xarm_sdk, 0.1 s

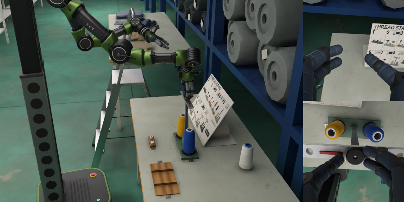R 642 -391 1055, 0 0 -100, 1 -100 0, 30, tips 0 -24 145, 12 23 147, -12 23 147. L 696 113 1164, 80 -18 -57, -22 -98 0, 36, tips 0 27 146, 12 -26 146, -12 -26 147. Base. Camera 44 -1885 1802, 24 87 -44, 96 -27 -2
right.set_servo_cartesian([642.0, -391.0, 1055.0, 180.0, -0.1, 0.3])
right.set_gripper_position(205)
right.move_thumb(0.0, -24.1, 145.4)
right.move_index(11.5, 23.4, 146.8)
right.move_middle(-11.5, 23.4, 146.6)
left.set_servo_cartesian([695.7, 113.4, 1163.9, 179.5, -55.2, -12.3])
left.set_gripper_position(239)
left.move_thumb(0.0, 26.9, 145.5)
left.move_index(11.5, -25.5, 146.3)
left.move_middle(-11.5, -26.0, 146.7)
base.move(0.0, 0.0, 0.0)

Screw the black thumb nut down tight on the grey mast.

right.set_servo_cartesian([642.0, -391.6, 1054.8, 180.0, 0.0, 0.8])
right.set_gripper_position(166)
right.move_thumb(0.0, -20.1, 145.4)
right.move_index(11.5, 18.4, 146.8)
right.move_middle(-11.5, 19.4, 146.7)
left.set_servo_cartesian([696.2, 113.4, 1163.6, 179.4, -55.3, -12.2])
left.set_gripper_position(242)
left.move_index(11.5, -25.7, 146.3)
left.move_middle(-11.5, -26.1, 146.6)
base.move(0.1, 0.0, 0.0)
